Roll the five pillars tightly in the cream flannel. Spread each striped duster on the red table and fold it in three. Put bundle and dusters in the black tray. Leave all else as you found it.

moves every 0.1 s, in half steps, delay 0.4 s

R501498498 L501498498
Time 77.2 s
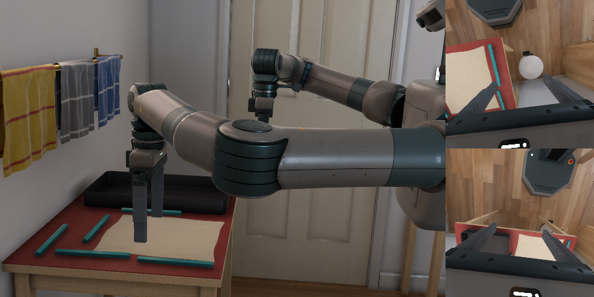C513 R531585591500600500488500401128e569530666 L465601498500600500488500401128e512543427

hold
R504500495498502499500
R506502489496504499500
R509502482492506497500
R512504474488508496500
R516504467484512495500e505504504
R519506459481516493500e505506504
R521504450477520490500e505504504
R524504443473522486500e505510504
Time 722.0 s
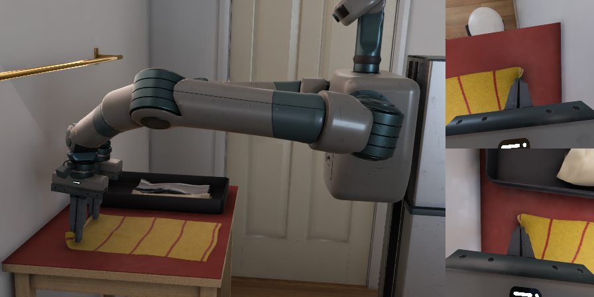C513 R413631587490599501599510489007e487548638 L411632549489599501401489511008e472531490

hold
R503498500
L502498501
hold
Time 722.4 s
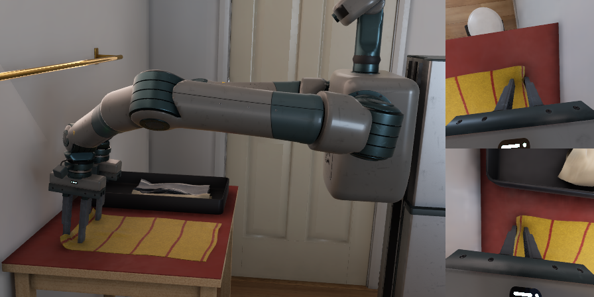C513 R413632587490599501599510489020e487548637 L410632549490599501401489511029e472532491

hold
R506500499500500500495 L503500500500500500493
R507502501500500500492 L503502500500500500485
R510502500 L506502499
R510500500500500500488 L506500499500500500487
R511498499 L506498499
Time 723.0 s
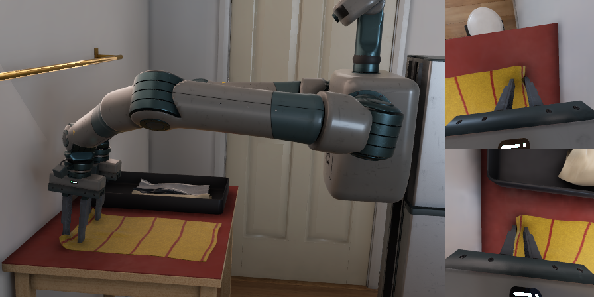C513 R412632587490599501599510489020e487548637 L410632549489599501401489511029e472532491

R513500500 L506496499
hold
hold
hold
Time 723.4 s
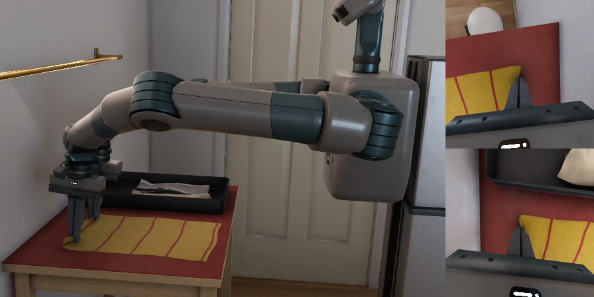C513 R413632587490599501599510489002e487548638 L410632549490599501401490511002e472532491

hold
hold
R513488500 L511486499
R526476500 L521472499
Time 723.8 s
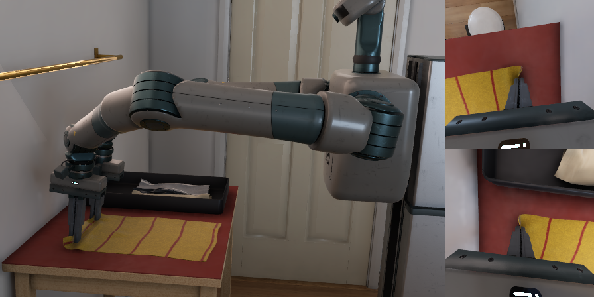C513 R415632587490599501599510489002e487548639 L410632549490599501401490511002e472532490

R540458498 L536454495
R552444495 L549442495e509450479
R559438492500500497500 L558436494500500497500
R563436493 L561436494
R562436495499500494500e509456525 L563438493499500494500
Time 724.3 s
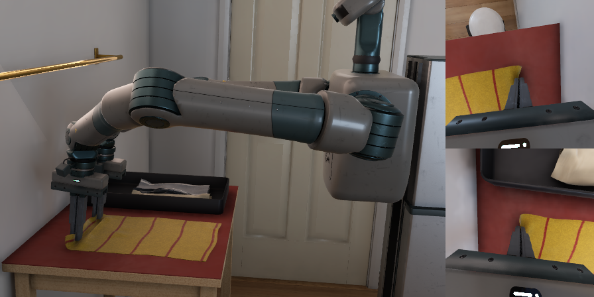C513 R417630587490599501599510489002e487547640 L412630549490599501401489511002e472530489

R562438495e510458526 L562438492
R563438493499500494500 L565436492499500494500
R563438493 L563436493
R563438493 L563436493499500494500
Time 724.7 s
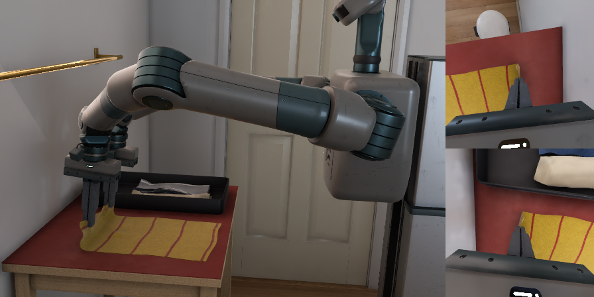C513 R426620586490600501599510489002e489541647 L421620548490599501401490511002e474520484

R563436493501500496500 L563438493e520456480
R563436493499500494500 L563436493498500496500e522454482
R563436493 L563436493498500496500e522456482
R562436495499500494500 L563436493499500494500e522458482
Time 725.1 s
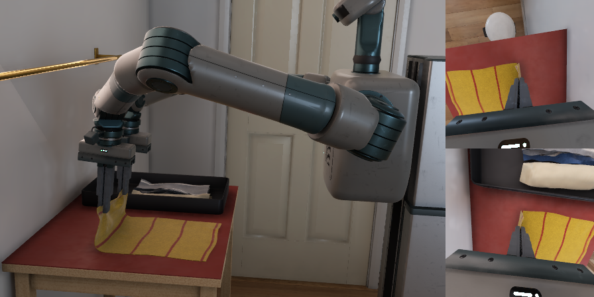C513 R436610584492600501599508489002e491533652 L431610546492600501401492511002e478512478

R562438495 L563438493
R563438493499500494500 L563438493499500494500
R563438493 L563438493
R563436493501500496500e514460508 L563436493
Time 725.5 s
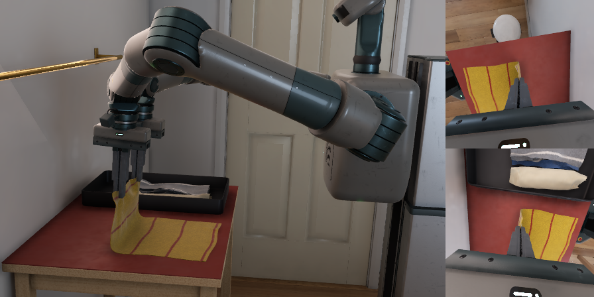C513 R446600583494600500599506489002e493527656 L441599545494600500401494511002e482503474

R562436495501500496500e514458505 L563436493499500494500
R563436493499500494500e515458504 L563436493
R563438493 L563438493
R563440493499500494500 L562438492499500494500e529464485
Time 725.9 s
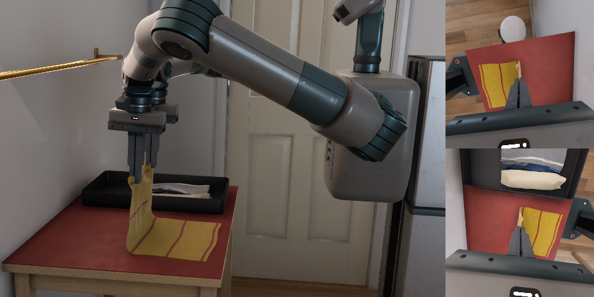C513 R457588582496600500599504489002e496519659 L453588544496600500401496511002e487494469

R563446493 L563446493
R563474493 L563472493
R565506495 L566506493
R565536495 L566534493
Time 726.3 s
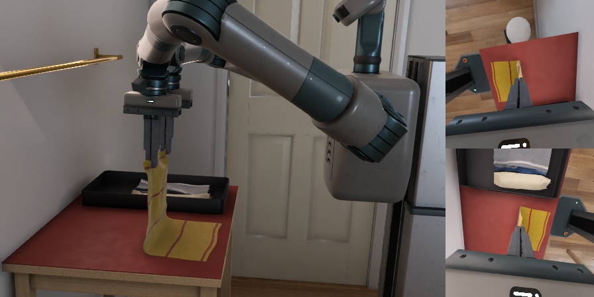C513 R466579581498600500599502489002e499513660 L461579543498600500401498511002e491490466

R565548495 L566548493e496506495
R566554493 L566554493e496506499
R567554491 L566554493
R566556493 L566556493
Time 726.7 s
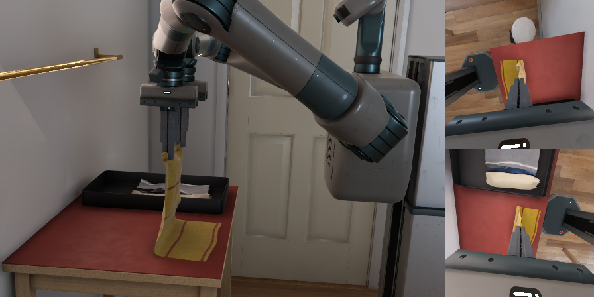C513 R476576580499600500599501489002e501509661 L472575542499600500401499511002e496485464

R565558492 L563558493
R563560493 L563560493
R561560494e489526491 L562560495
R561560494 L563560493e483514519
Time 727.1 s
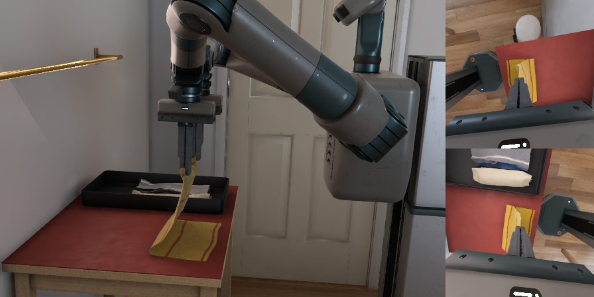C513 R487585579499600500599501488002e500512662 L482584541499600500401499511002e495485463

R561558494 L561556494e483514522
R552548495 L552548495e483514522
R541536496 L541536496
R525522497 L525522497
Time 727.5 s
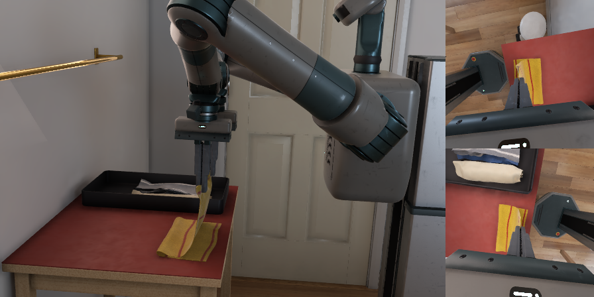C513 R497595577499600500599501489002e498516661 L492595539500600500401500511002e493488464

hold
L506502499
hold
R502498501
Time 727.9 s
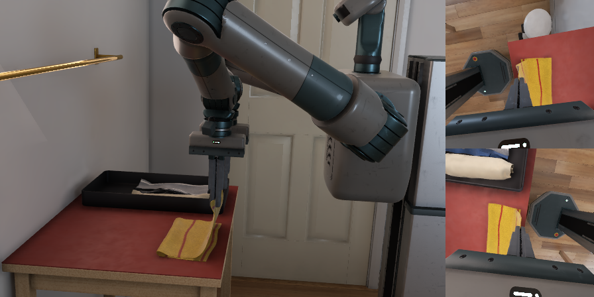C513 R505604577500600500599500489002e496521659 L501603538500600500401500511002e491490468

hold
R496502502 L497504500
R489510501 L489512501
R478522503 L478524503
R466532504 L466534504
R458540505 L456542504
